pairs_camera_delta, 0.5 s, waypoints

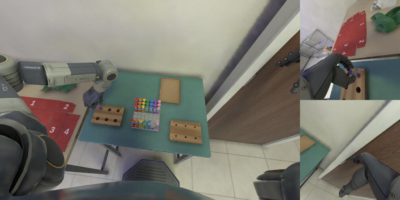R 466 -82 442, 0 52 86, 12 -85 51, 96, tips 15 -12 123, 21 106 124, 4 106 125, -13 107 122, -28 104 102. L -280 16 688, 0 51 86, 91 -35 21, 21, tips 16 -29 124, 24 -65 125, 6 -65 125, -10 -41 62, -22 -39 55. Base. Head 7 59. Camera 1548, 0 -51 -86

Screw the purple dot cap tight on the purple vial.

R: position x=+0 y=+0 z=+0 rotation rx=+0.1 ry=+0.0 rz=+0.0 | L: position x=+0 y=+1 z=+0 rotation rx=-0.4 ry=-34.0 rz=-57.2 grip=+1 thumb thumb_x=+0 thumb_y=+0 thumb_z=+0 index index_x=+0 index_y=+0 index_z=+1 middle middle_x=+0 middle_y=+0 middle_z=+0 ring ring_x=+0 ring_y=+0 ring_z=+3 little little_x=+0 little_y=+0 little_z=+3 | base forward=+0 left=+0 turn_left=+0.0
